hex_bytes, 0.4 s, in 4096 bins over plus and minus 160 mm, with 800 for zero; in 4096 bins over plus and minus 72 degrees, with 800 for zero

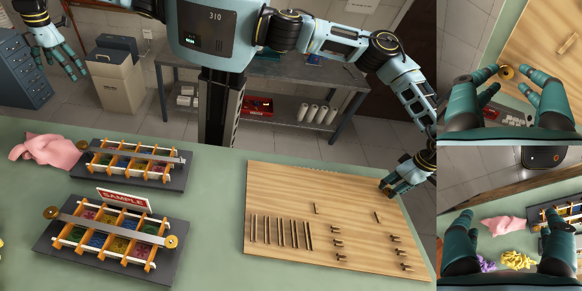R -454 403 636, 0 100 0, 93 0 -38, 112, tips 19 -66 131, 19 66 131, -19 66 131, -19 -66 131. L 610 601 380, 0 100 0, -92 0 -38, 30, tips 19 23 131, 19 -23 131, -19 -23 131, -19 24 131. Base. Camera 1500, 6 75 66, 100 -7 0

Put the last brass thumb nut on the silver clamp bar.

8027FC8018008008000008008008008008008008008008008008008008097CB8C9800800800DE28007C38008008278008008378008007D680C800800800
